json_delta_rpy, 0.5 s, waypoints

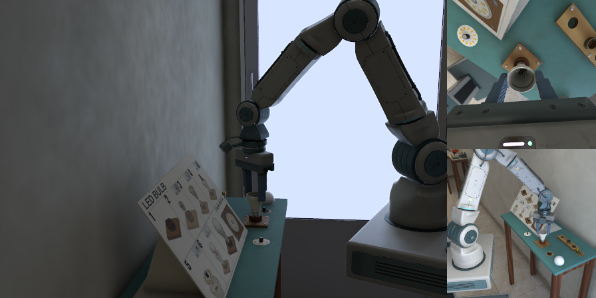R 457 130 844, -1 0 -100, 93 -37 -1, 48. Camera -215 1297 1276, 54 -81 -22, -84 -55 -3

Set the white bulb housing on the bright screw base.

{"arm": {"position": {"x": 0.1, "y": 0.1, "z": 0.8}, "grip": 0.57}}
